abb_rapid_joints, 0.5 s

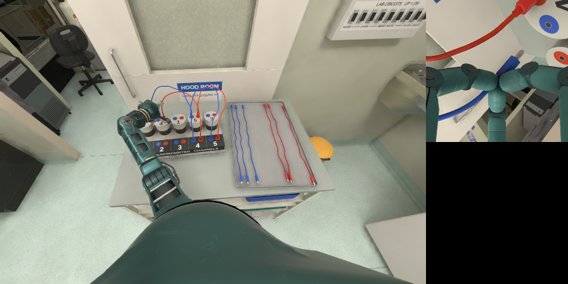R joints -29 43 60 -70 -66 -59, 750 204 1047, 83 7 -55, -29 90 -34, 4, tips 0 -9 138, 11 6 134, -9 5 138. Torso joints 716. Base. Head -8 54. Camera 102 -10 1601, 58 -8 -81, -14 -99 0
MoveAbsJ [-28.8,43.1,59.9,-70.4,-65.6,-58.8], vmax, fine, tool0;
g_MoveTo 4.3;
Set_thumb [0.0,-8.8,138.0];
Set_index [10.7,6.2,133.6];
Set_middle [-8.8,5.1,138.1];
Set_torso [715.9];
Set_base [0.0,0.0,0.0];
Set_head [-8.2,54.4];

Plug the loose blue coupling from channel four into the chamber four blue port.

MoveAbsJ [-28.8,43.2,61.3,-69.8,-66.1,-60.3], vmax, fine, tool0;
g_MoveTo 0.0;
Set_thumb [0.0,-2.2,133.4];
Set_index [10.2,5.9,133.6];
Set_middle [-0.3,0.6,132.1];
Set_torso [685.4];
